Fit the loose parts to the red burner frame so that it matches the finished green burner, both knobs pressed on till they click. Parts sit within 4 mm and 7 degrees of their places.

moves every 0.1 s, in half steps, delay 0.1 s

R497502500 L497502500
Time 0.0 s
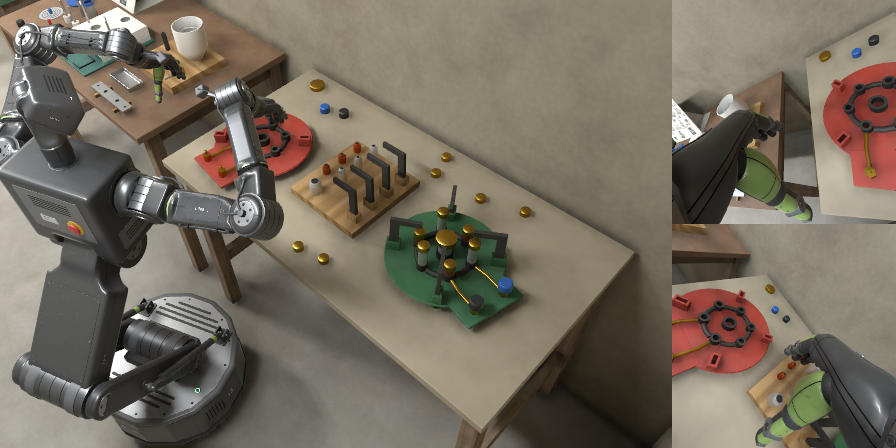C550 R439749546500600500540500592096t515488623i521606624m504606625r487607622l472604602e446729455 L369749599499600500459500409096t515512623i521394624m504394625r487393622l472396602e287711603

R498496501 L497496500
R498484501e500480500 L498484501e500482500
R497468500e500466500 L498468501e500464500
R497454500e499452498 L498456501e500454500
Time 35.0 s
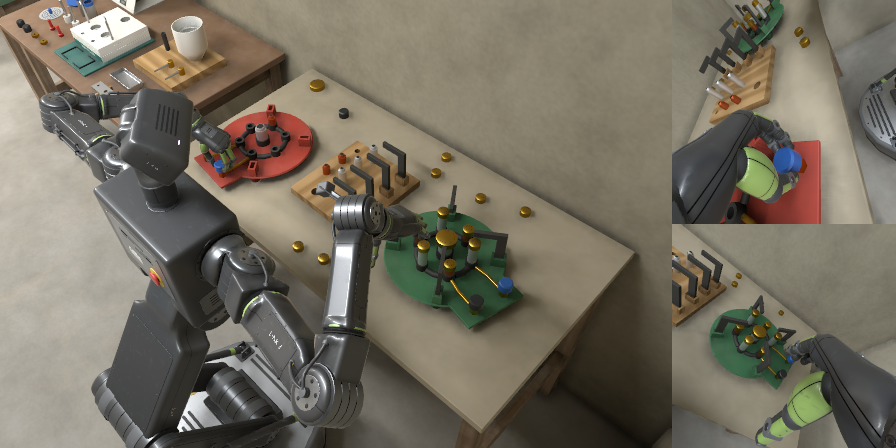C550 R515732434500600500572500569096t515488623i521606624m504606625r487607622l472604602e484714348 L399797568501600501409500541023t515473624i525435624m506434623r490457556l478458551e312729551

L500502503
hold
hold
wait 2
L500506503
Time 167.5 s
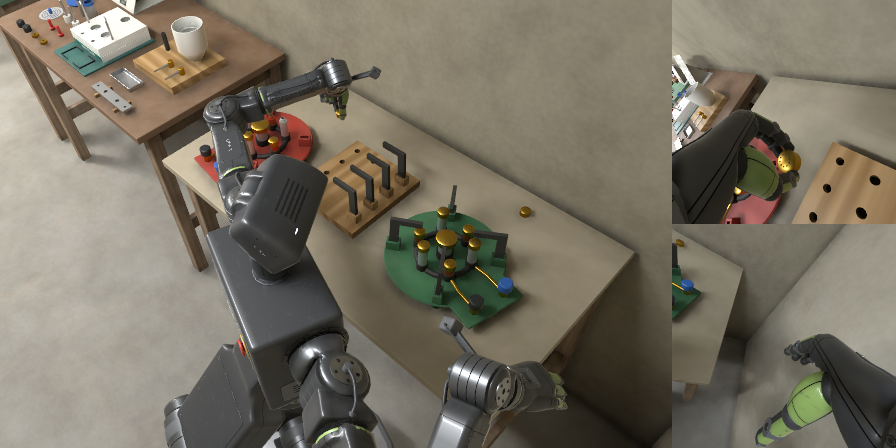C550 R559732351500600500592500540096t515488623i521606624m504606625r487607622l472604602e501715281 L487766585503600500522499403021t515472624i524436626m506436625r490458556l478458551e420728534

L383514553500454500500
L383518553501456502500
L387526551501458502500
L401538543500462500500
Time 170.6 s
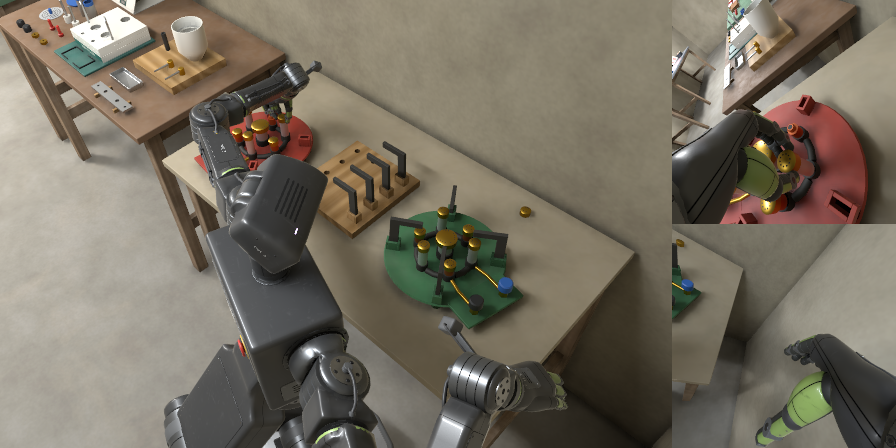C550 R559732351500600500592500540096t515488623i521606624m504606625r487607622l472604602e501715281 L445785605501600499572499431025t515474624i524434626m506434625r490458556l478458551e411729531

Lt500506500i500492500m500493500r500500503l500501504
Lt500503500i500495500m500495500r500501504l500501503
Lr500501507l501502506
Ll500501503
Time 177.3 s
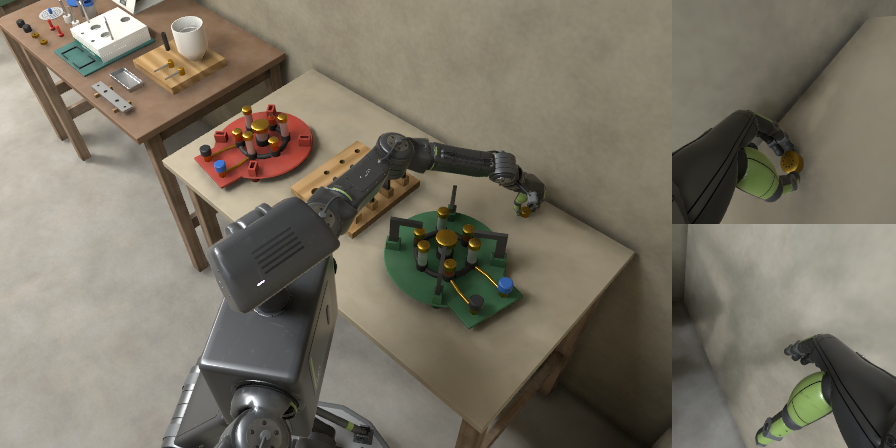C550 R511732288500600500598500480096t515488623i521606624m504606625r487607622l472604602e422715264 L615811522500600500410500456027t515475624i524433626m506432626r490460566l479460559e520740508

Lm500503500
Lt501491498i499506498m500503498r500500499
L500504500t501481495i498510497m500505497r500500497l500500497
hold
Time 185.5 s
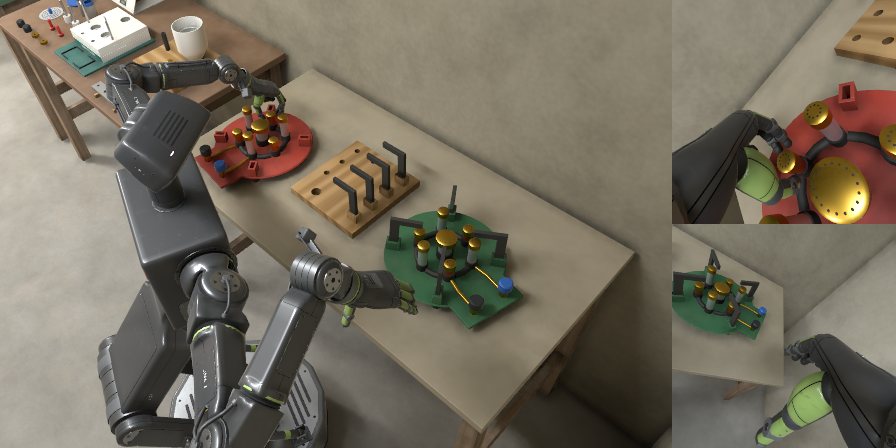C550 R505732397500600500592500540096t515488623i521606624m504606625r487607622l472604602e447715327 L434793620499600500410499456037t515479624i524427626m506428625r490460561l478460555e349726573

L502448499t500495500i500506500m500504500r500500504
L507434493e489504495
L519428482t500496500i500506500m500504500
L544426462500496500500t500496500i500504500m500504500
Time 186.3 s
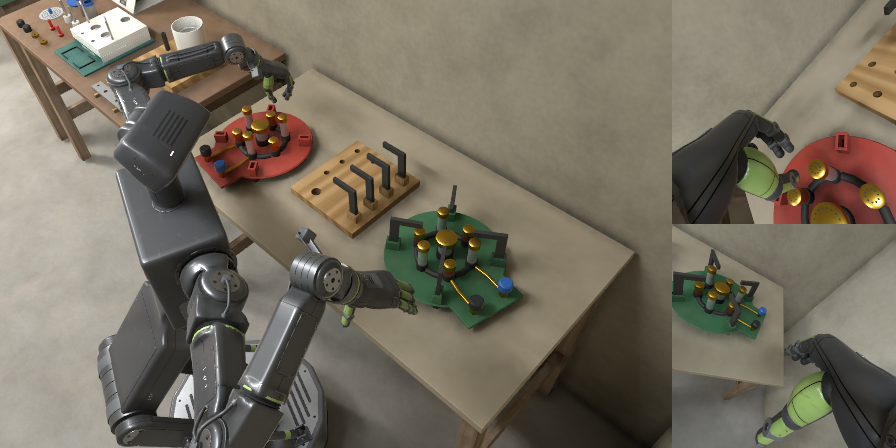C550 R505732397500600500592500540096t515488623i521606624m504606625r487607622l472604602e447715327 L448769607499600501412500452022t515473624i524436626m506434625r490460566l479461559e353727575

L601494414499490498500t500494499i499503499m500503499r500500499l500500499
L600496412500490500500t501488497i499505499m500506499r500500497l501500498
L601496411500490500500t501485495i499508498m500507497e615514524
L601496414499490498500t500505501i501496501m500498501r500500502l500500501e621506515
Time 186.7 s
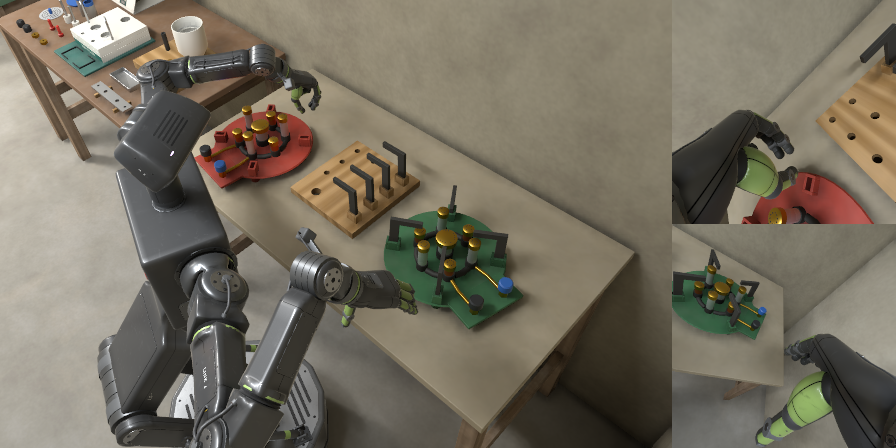C550 R505732397500600500592500540096t515488623i521606624m504606625r487607622l472604602e447715327 L469766589499600501416500446012t515466623i523439624m506437624r490460564l479461559e372730582

L601496414498490501500r500500502
L600496412500490500500r500500502
L600496412500492500500
L598500413499492498500
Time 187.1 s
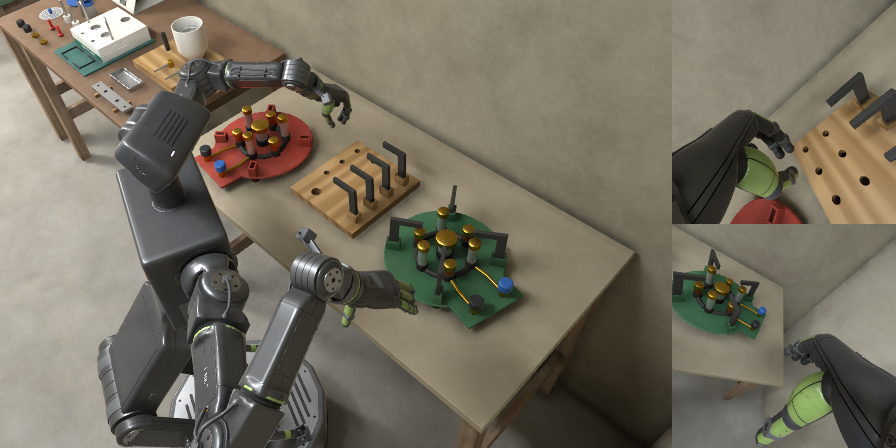C550 R505732397500600500592500540096t515488623i521606624m504606625r487607622l472604602e447715327 L490765569499600500420500439018t515470624i524436625m506436625r490460565l478461559e400732583

L596504415499490498500e625494458
Re500500500 L587516422500490500500
L573526434502492499500
L549534455
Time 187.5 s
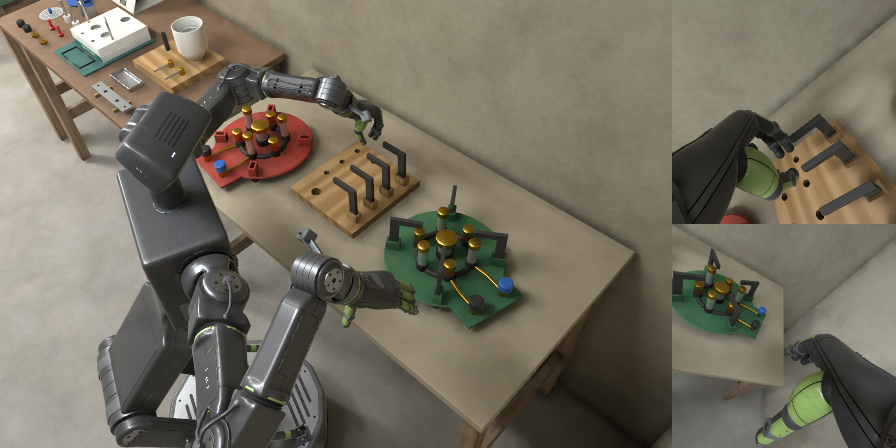C550 R506732397500600500592500540096t515488623i521606624m504606625r487607622l472604602e447716327 L510766551499600500425499434020t515471624i524436625m506435625r490460566l478461559e426731574

L527536476
L511522492
hold
L497502500
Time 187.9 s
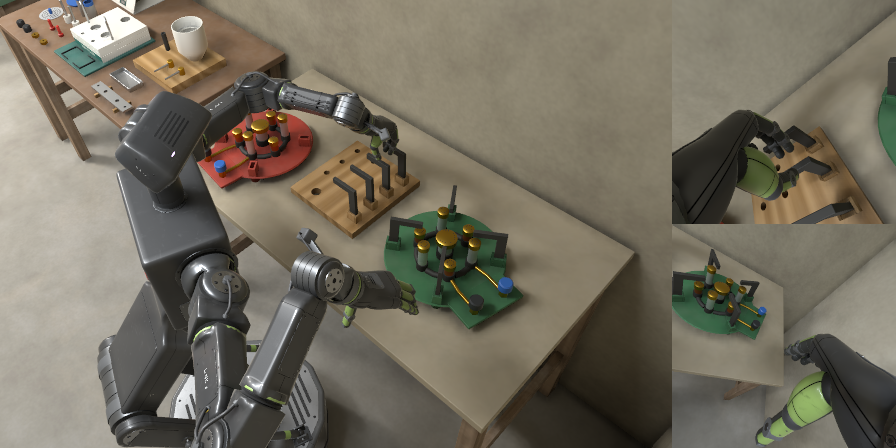C550 R506732397500600500592500540096t515488623i521606624m504606625r487607622l472604602e447715327 L518772544500600500426500433020t515471624i524436625m506435625r490460566l478461559e434734569

L497502500
hold
hold
L497502502500498500500
hold
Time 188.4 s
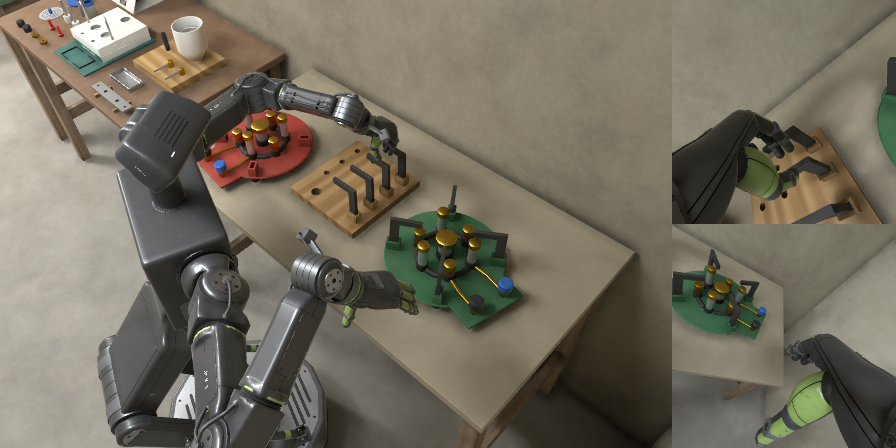C550 R506732397500600500592500540096t515488623i521606624m504606625r487607622l472604602e447715327 L518772544500600500426500433020t515471624i524436625m506435625r490460566l478461559e434734569

hold
hold
L500516503500502500500
L498530504
L498536504
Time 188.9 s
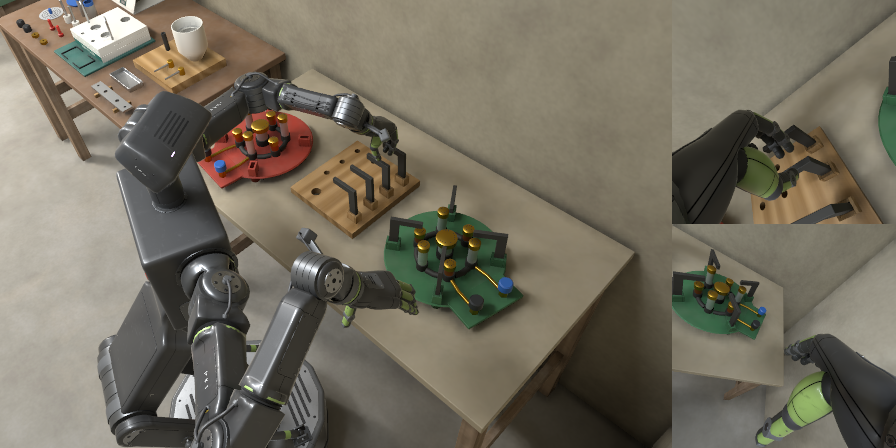C550 R506732397500600500592500540096t515488623i521606624m504606625r487607622l472604602e447715327 L518773544500600500426500433020t515471624i524436625m506435625r490460566l478461559e434735569

L498534501t500496500i500505500m500504500
L498534501
L498528501i500505500m500504500
L498518501t499497500i500505500m500504500
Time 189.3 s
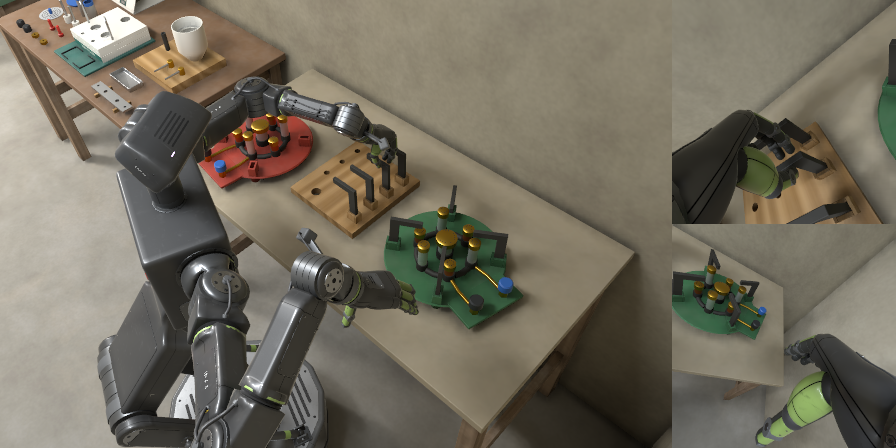C550 R506732397500600500592500540096t515488623i521606624m504606625r487607622l472604602e447715327 L518780545500600500426500433014t516468624i524439625m506438625r490460566l478461559e433738569

L498508501i500505500m500504500
Lt500497500i500506500m500504500
Lt500501500i499501499m500504500
Li499500499m500505500
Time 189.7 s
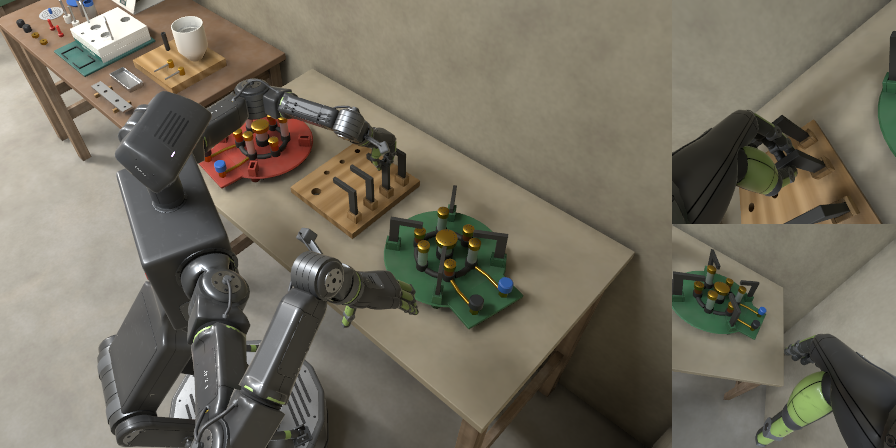C550 R506732397500600500592500540096t515488623i521606624m504606625r487607622l472604602e447715327 L518782545500600500426500433008t515466624i524444626m506443625r490460566l478461559e433739569

Lt500499500i499503499m501500500
Lt501490498i499506499m500502499r500499499l501500499
Lt502483495i499509498m499504497r500500497l501500497
Lt502480493i498510496m499508496
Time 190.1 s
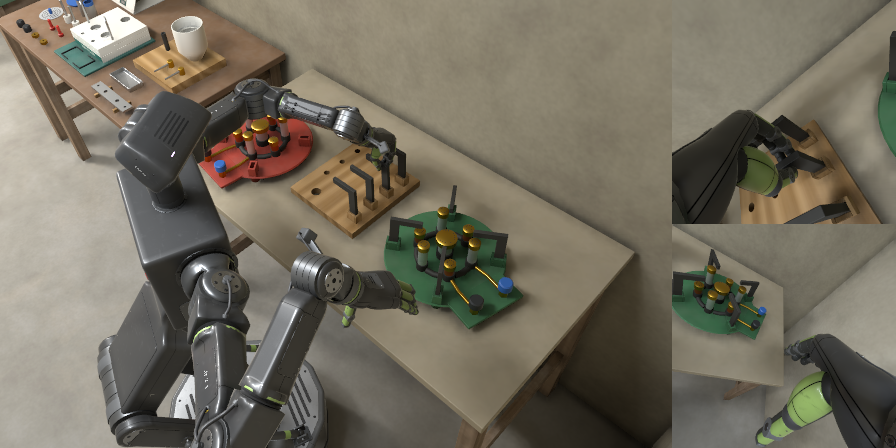C550 R506732397500600500592500540096t515488623i521606624m504606625r487607622l472604602e447715327 L518782545500600500426500433007t515467624i524445626m507444625r490460565l479461559e433739569

Li498511496r500500497l501500497
Li497511496m500508496r500500497l501500498
Ll500500498
L498496501r500500497l500500498
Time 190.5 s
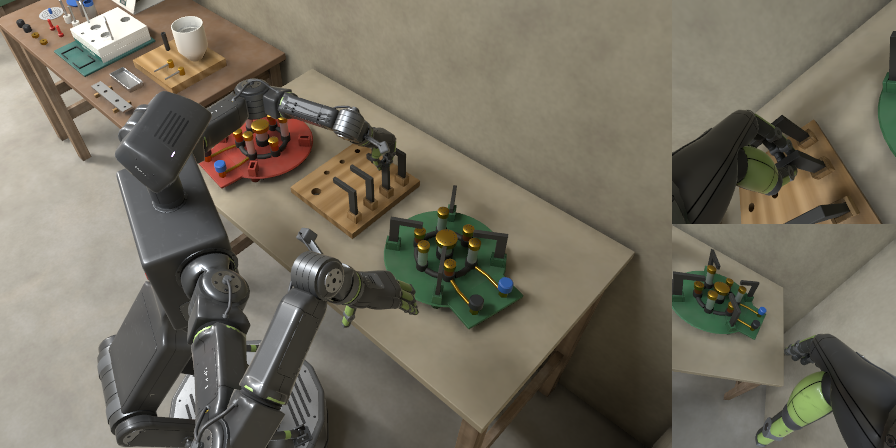C550 R506732397500600500592500540096t515488623i521606624m504606625r487607622l472604602e447715327 L518782545500600500426500433005t515465624i524446626m506445625r490460561l479461556e433739569

L498490501
L500478500r500499497l500499498
L499470498
L497464500
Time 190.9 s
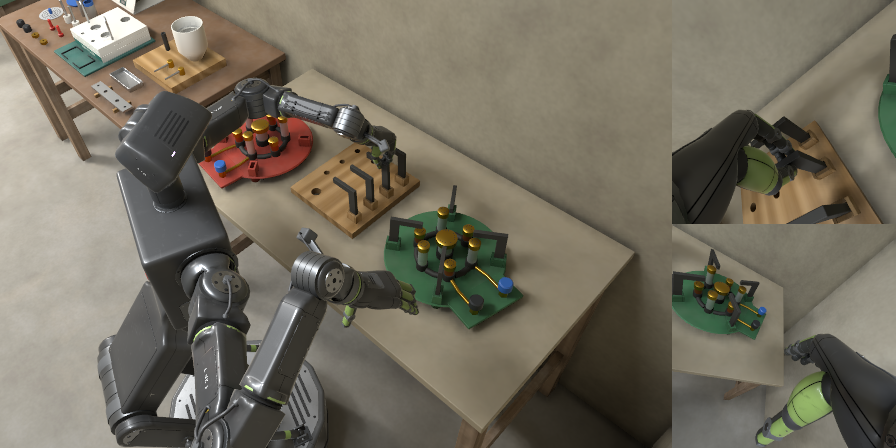C550 R506732397500600500592500540096t515488623i521606624m504606625r487607622l472604602e447715327 L518780545500600500426500433005t515465624i523446626m507445625r490460558l479460553e433739569

L497462500r499499499l500499499
L498466501
L499474498
L499486498i498511495r500498499l500499499e498488501
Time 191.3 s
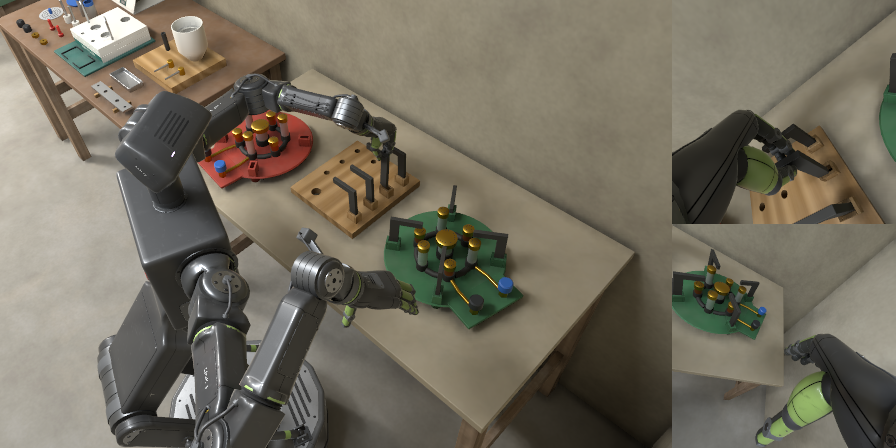C550 R506732397500600500592500540096t515488623i521606624m504606625r487607622l472604602e447715327 L517772545500600500426500433005t515465624i523446626m507445625r490459557l478459552e434735569

Re500500500 L498494501e497488500
hold
hold
hold
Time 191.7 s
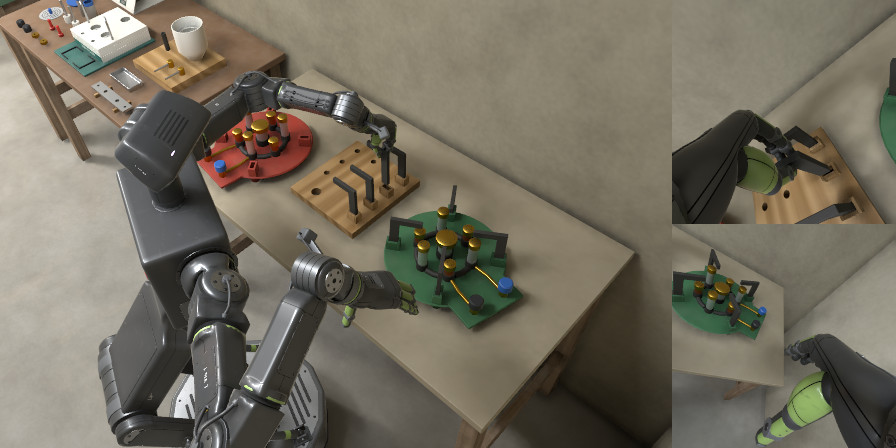C550 R506732397500600500592500540096t515488623i521606624m504606625r487607622l472604602e447715327 L517771545500600500426500433004t515465624i524446625m507445625r490457556l478458551e434734569

hold
L493484505500496500500
L488468511500488500500
L475462523500478500500
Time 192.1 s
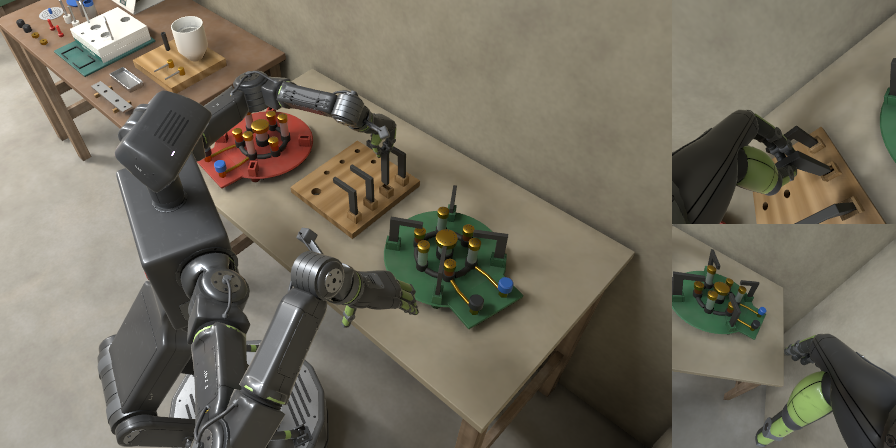C550 R506732397500600500592500540096t515488623i521606624m504606625r487607622l472604602e447715327 L517770545500600500427500432004t515465624i524446625m507445625r490457556l478458551e434733569

L459468536500468500500
L447476553500458500500
L436484562500452500500
L426490572500446500500e455478522
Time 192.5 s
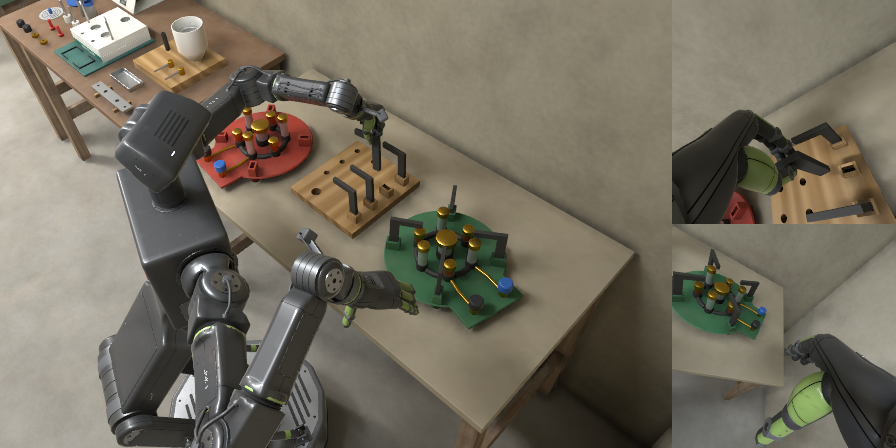C550 R506732397500600500592500540096t515488623i521606624m504606625r487607622l472604602e447715327 L510763553500600500444500417004t515465624i524446625m507445625r490457556l478458551e431730571

L421494575498444501500t504481493e445462526
Re501502502 L419496579498442501500e444454528
L418498578498442501500e445456519
L419496577500444500500e447456515
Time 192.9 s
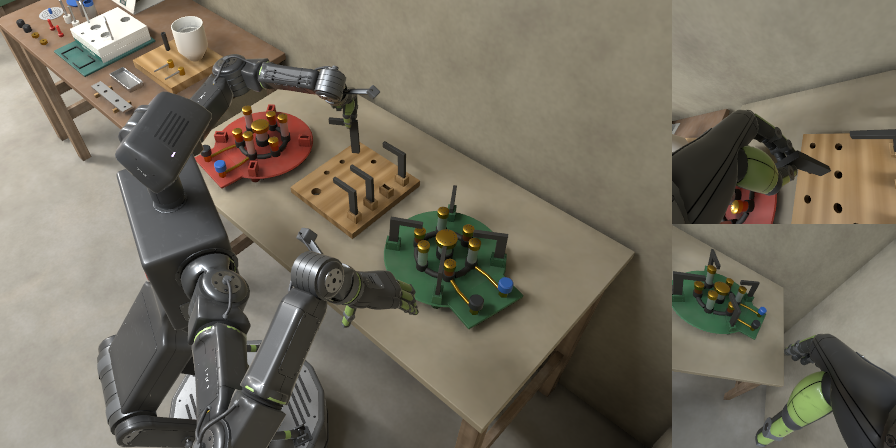C550 R505732397500600500592500540096t515488623i521606624m504606625r487607622l472604602e447716327 L494761569500600500482500402004t515465624i524446625m507445625r490457556l478458551e420724577

L419500579501444502500e449460511
L419498579501442502500e451460507
L419498579500442500500e450464506
L418500578498444501500e458468503
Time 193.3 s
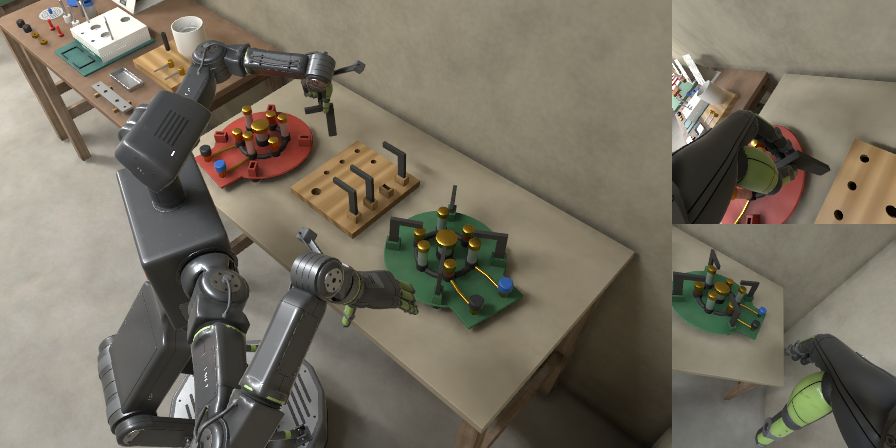C550 R505732397500600500592500540096t515488623i521606624m504606625r487607622l472604602e447715327 L477761587500600500525500403004t515465624i524446625m507445625r490457556l478458551e408716580

L418500578498444501500e461470501
L419500579500442500500e464482501
L421498578500444500500e471498504
L421500578501444502500e476508505
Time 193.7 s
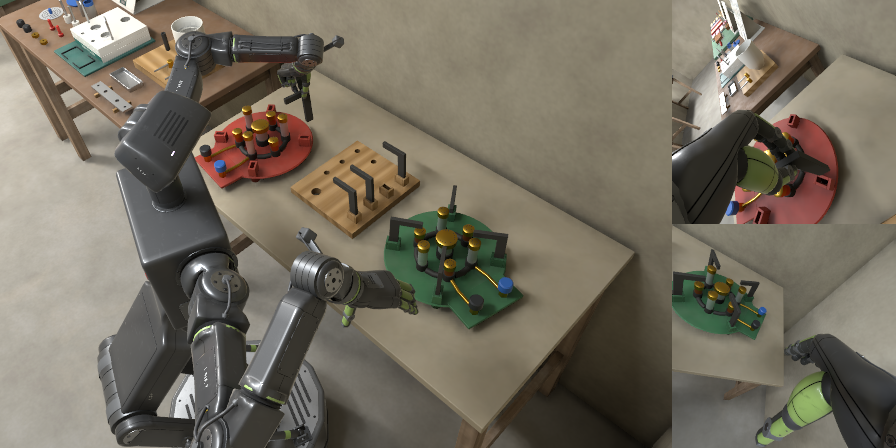C550 R505732397500600500592500540096t515488623i521606624m504606625r487607622l472604602e447715327 L460760604500600500563499422004t515465624i524446625m507445625r490457556l478458551e399710581

L419502577501444502500e483510504
L423504574501444502500e491506501
L426506569500446500500e501502502
L440512560500450500500e510506500
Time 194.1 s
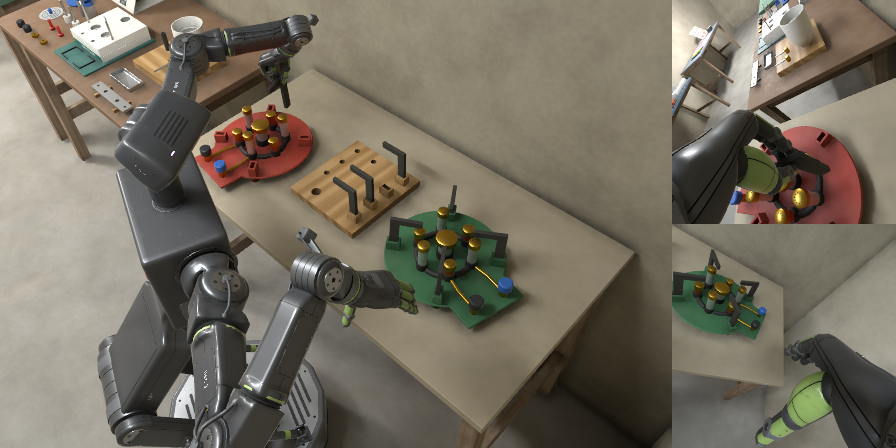C550 R505732397500600500592500540096t515488623i521606624m504606625r487607622l472604602e447715327 L443761621500600500589500455004t515465624i524446625m507445625r490457556l478458551e395712581

L452520546501458502500e517508500
L466528531503468500500
L479532519503478500500
L490532510500486500500
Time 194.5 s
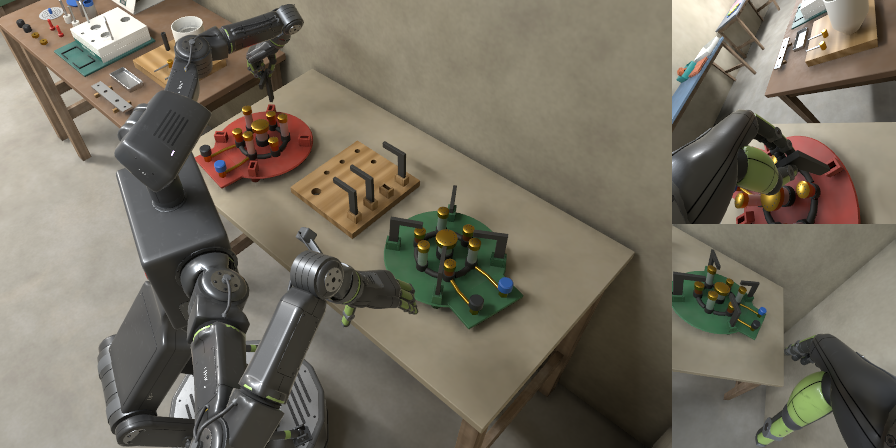C550 R505732397500600500592500540096t515488623i521606624m504606625r487607622l472604602e447715327 L432765632500600500599500485004t515465624i524446625m507445625r490457556l478458551e398714582

L497528502500494500500
L500518500
L499510498500498500500
L499506498
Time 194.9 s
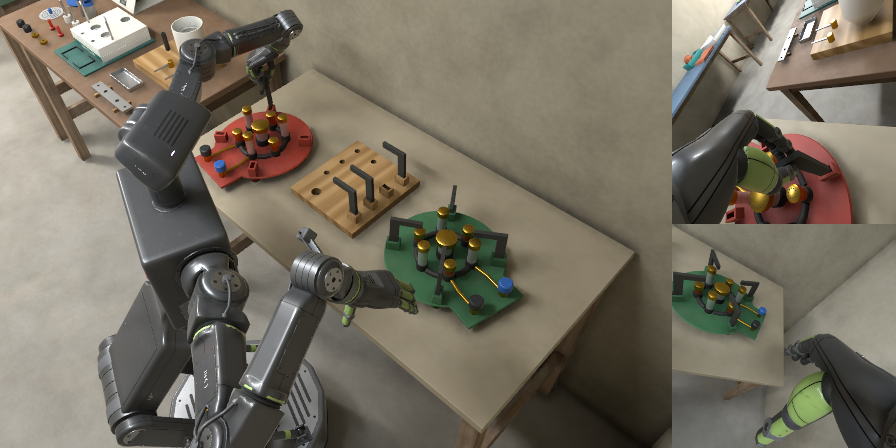C550 R505732397500600500592500540096t515488623i521606624m504606625r487607622l472604602e447715327 L431771633500600500600500492004t515465624i524446625m507445625r490457556l478458551e399717582

hold
hold
hold
hold
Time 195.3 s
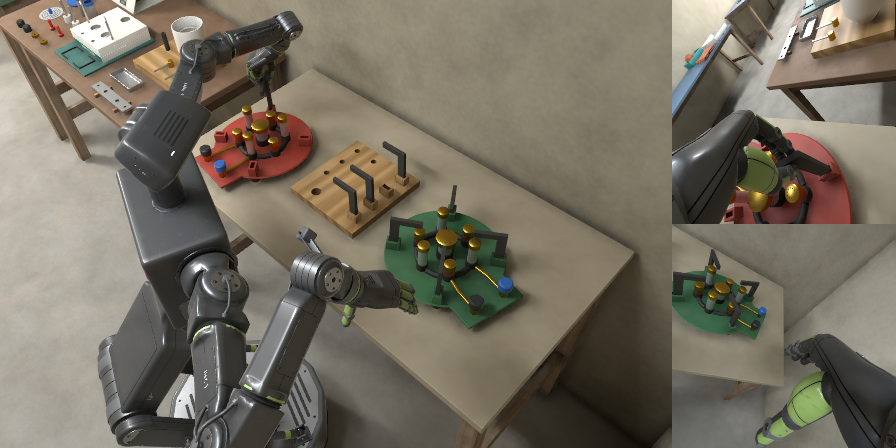C550 R505732397500600500592500540096t515488623i521606624m504606625r487607622l472604602e447715327 L431771633500600500600500493004t515465624i524446625m507445625r490457556l478458551e399717582

Lt504482494i497512496
L500498497
hold
hold
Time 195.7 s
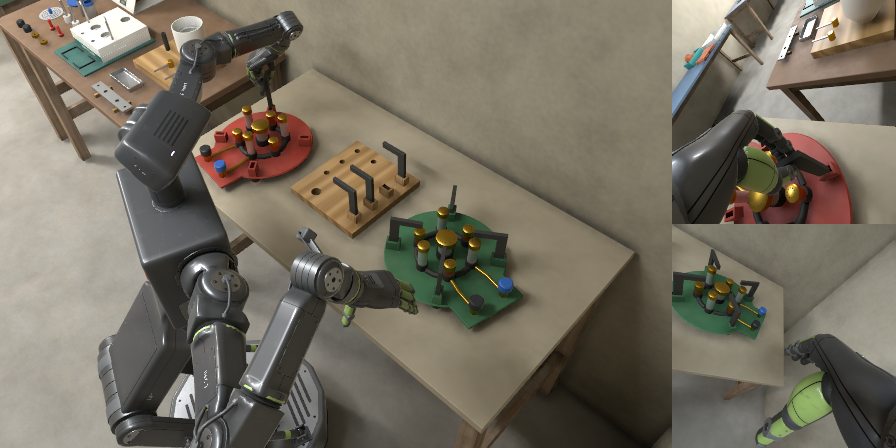C550 R505732397500600500592500540096t515488623i521606624m504606625r487607622l472604602e447715327 L431771633500600500600500493005t516465624i524446626m507445625r490457556l478458551e399717582

hold
L499500498500502500500
L497502500500504500500
L494504502502506499500
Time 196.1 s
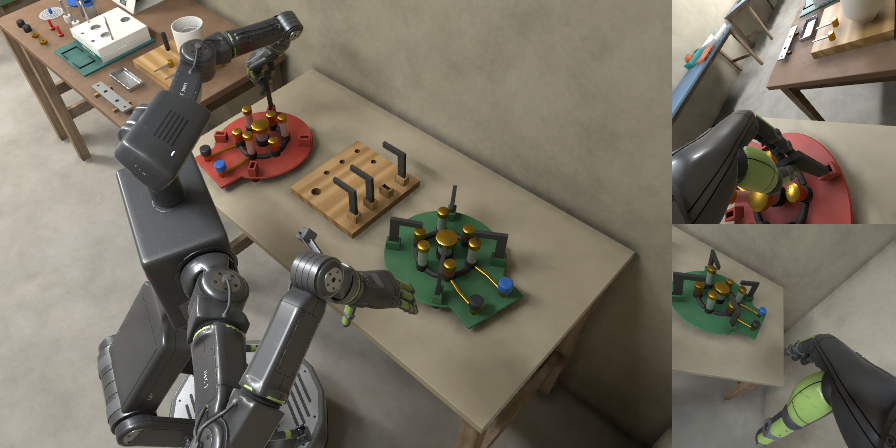C550 R505732397500600500592500540096t515488623i521606624m504606625r487607622l472604602e447715327 L431771633500600500600500492005t516466624i524446626m507445625r490457556l478458551e399717582

L495504503502506499500
L497504502500506500500
L497502500500506500500i497512494m499507497
L497504500
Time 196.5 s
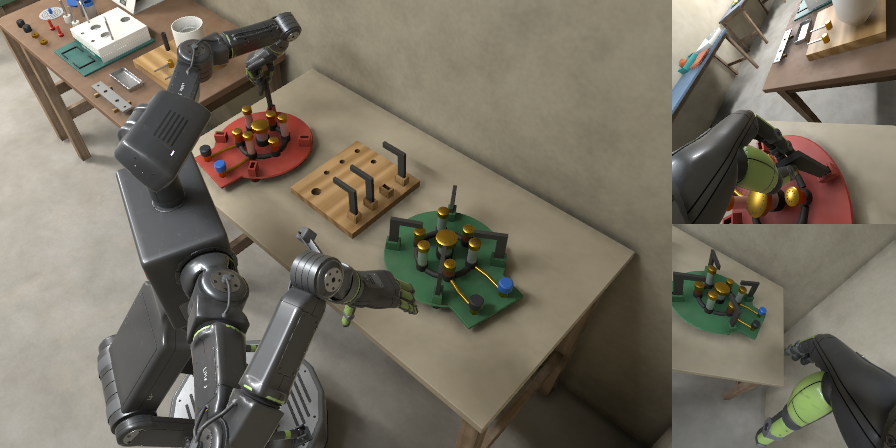C550 R505732397500600500592500540096t515488623i521606624m504606625r487607622l472604602e447715327 L430772634500600500599500488005t516466624i524446626m507445625r490457556l478458551e397717582

L497508500
L498512501
L500512500
L500500500
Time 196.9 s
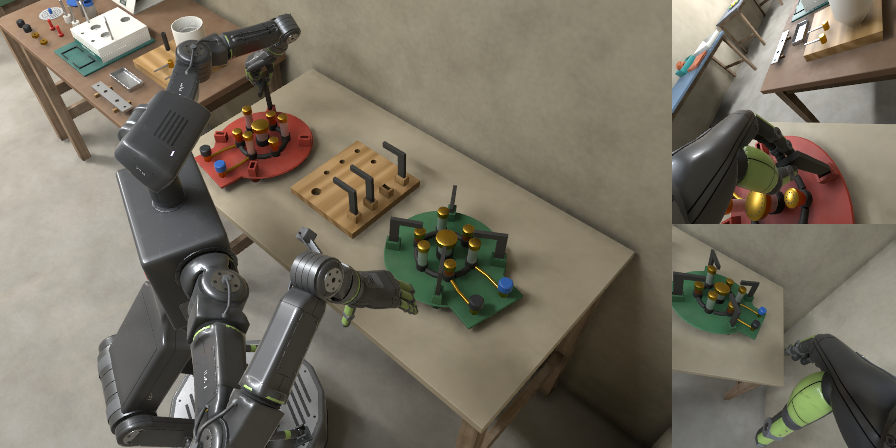C550 R505732397500600500592500540096t515488623i521606624m504606625r487607622l472604602e447715327 L430773634500600500599500486004t515466624i524446625m507445625r490457556l478458551e396718582

hold
hold
hold
hold
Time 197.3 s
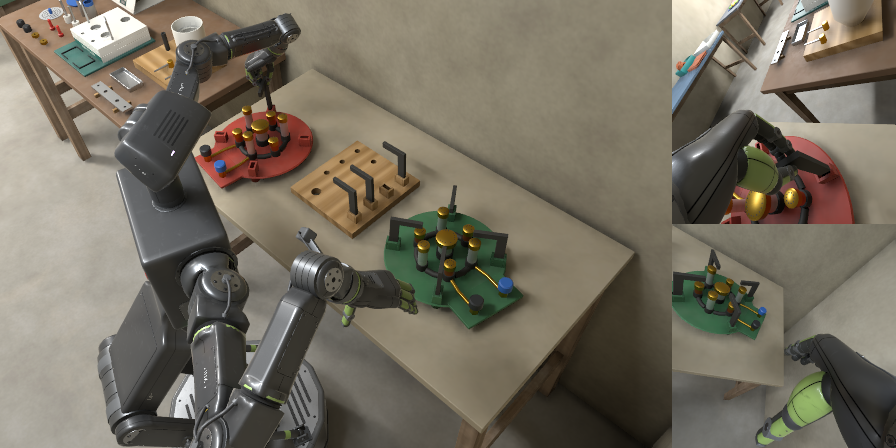C550 R505732397500600500592500540096t515488623i521606624m504606625r487607622l472604602e447715327 L430773634500600500599500486005t515466624i524446625m507445625r490457556l478458551e396718582

hold
L499500498
L499498498
L500496500
L500494500
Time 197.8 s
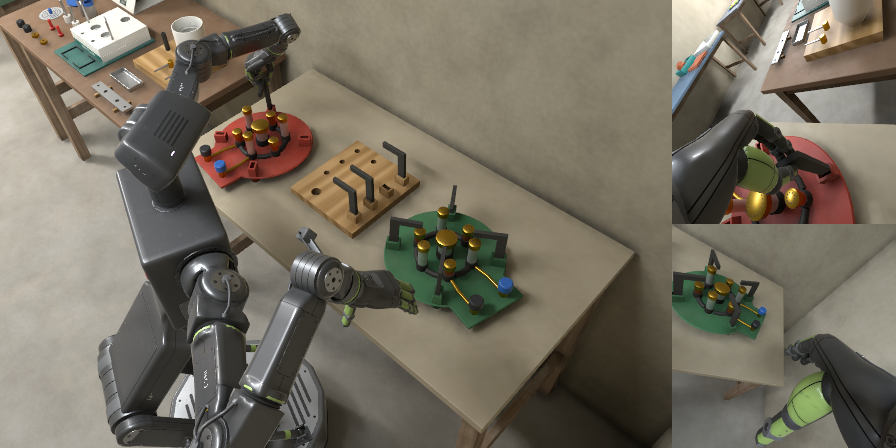C550 R505732397500600500592500540096t515488623i521606624m504606625r487607622l472604602e447715327 L430773634500600500599500486005t516466624i524446625m507445625r490457556l478458551e396718582

hold
L499496498
hold
hold
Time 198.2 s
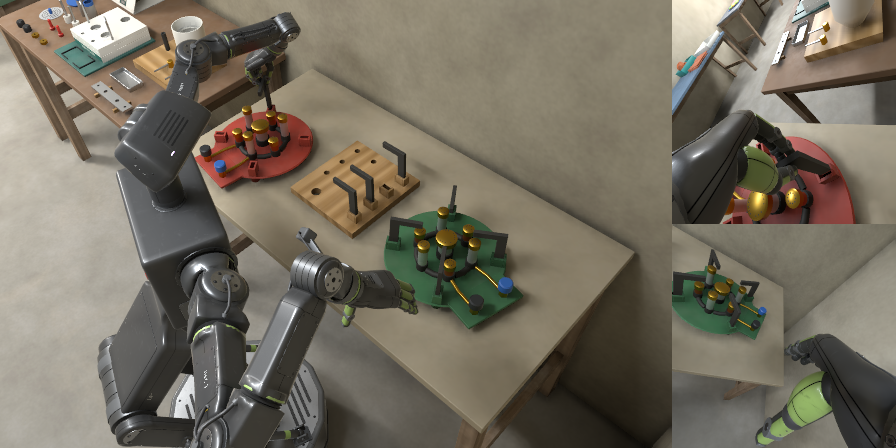C550 R505732397500600500592500540096t515488623i521606624m504606625r487607622l472604602e447715327 L430772634500600500599500486005t516466624i524446625m507445625r490457556l478458551e396717582

hold
L502500499
L502500496
L501502494
L501502494
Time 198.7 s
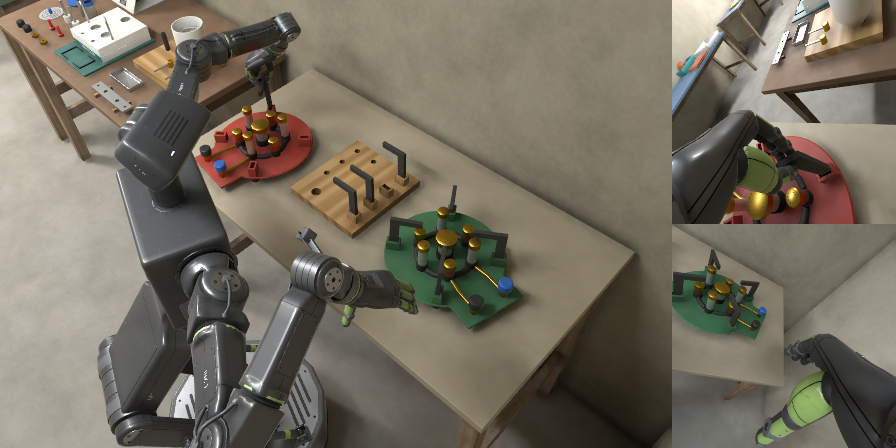C550 R505732397500600500592500540096t515488623i521606624m504606625r487607622l472604602e447715327 L430772634500600500599500486005t516466624i524446625m507445625r490457556l478458551e396717582

L501502494
L502500496t503481493m499506497
L500502497
L500506497
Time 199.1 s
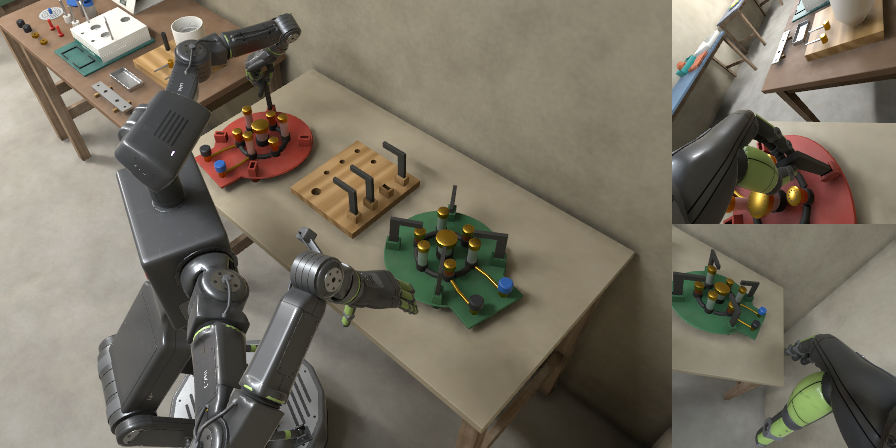C550 R505732397500600500592500540096t515488623i521606624m504606625r487607622l472604602e447715327 L430772633500600500599500486005t515466624i524446625m506445625r490457556l478458551e396717582

L499512498
L500512500
L500512500
L502510499
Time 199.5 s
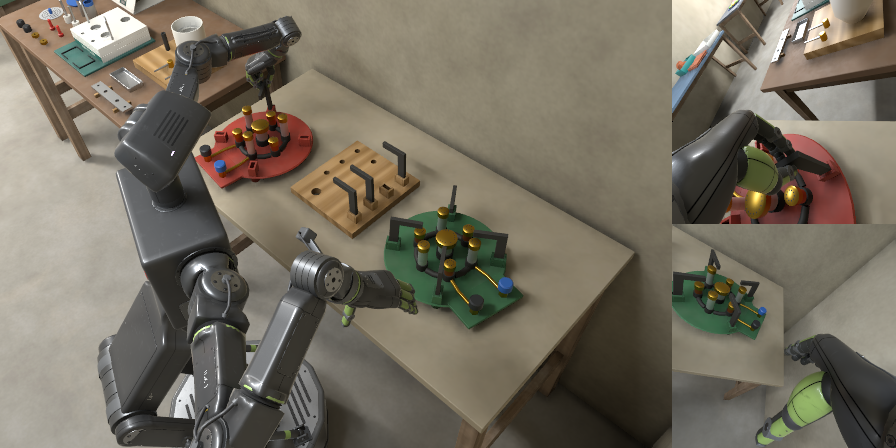C550 R505732397500600500592500540096t515488623i521606624m504606625r487607622l472604602e447715327 L430774633500600500599500486005t515465624i524446625m506445625r490457556l478458551e396718582

L499510498
L499510498
L499512498
L500512500
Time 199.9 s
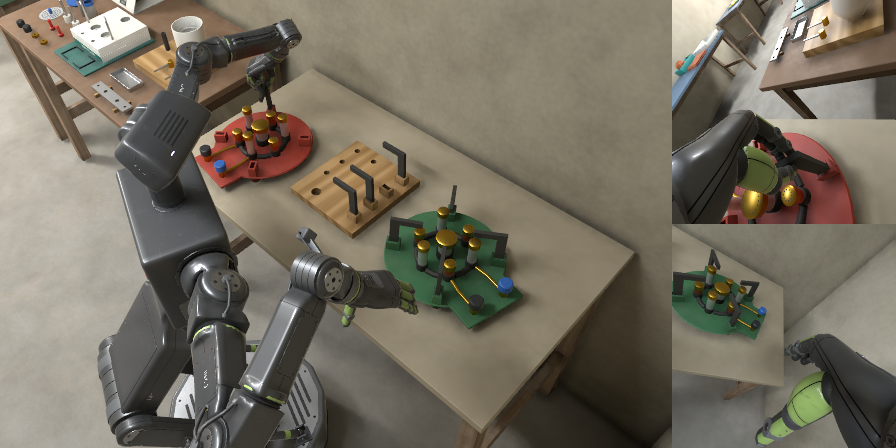C550 R505732397500600500592500540096t515488623i521606624m504606625r487607622l472604602e447715327 L430777633500600500599500486005t515465624i524446625m506445625r490457556l478458551e396719583

L500512500
L499510498
L499510498
L499512498
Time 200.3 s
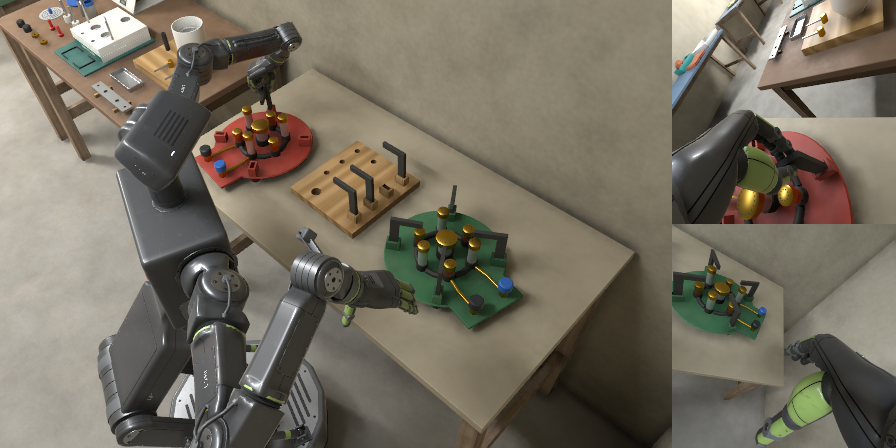C550 R505732397500600500592500540096t515488623i521606624m504606625r487607622l472604602e447715327 L430779633500600500599500486005t515465624i524446625m506445625r490457556l478458551e396720583

L502514499
L502512499
L500500500
Lt502482494
